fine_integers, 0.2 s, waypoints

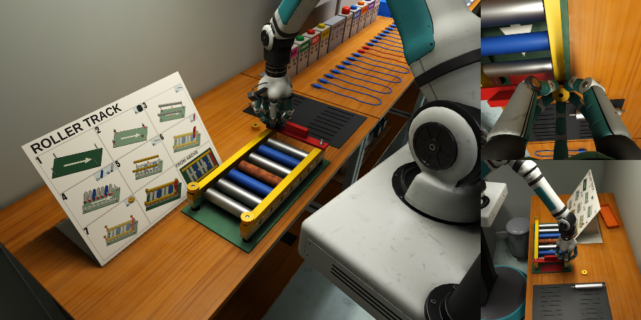R 586 -160 90, 0 0 -100, 68 -73 0, 23, tips 0 -20 146, 19 -5 147, 12 16 147, -11 15 146, -19 -6 147. Base. Camera -41 501 662, 60 -50 -63, -65 -76 -1
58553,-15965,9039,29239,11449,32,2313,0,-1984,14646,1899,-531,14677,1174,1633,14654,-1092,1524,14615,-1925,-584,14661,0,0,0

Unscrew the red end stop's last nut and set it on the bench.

58440,-15905,9146,25767,17964,23,788,0,-936,14124,205,-343,13780,294,326,13838,-221,327,13787,-315,-136,13816,-3,2,0
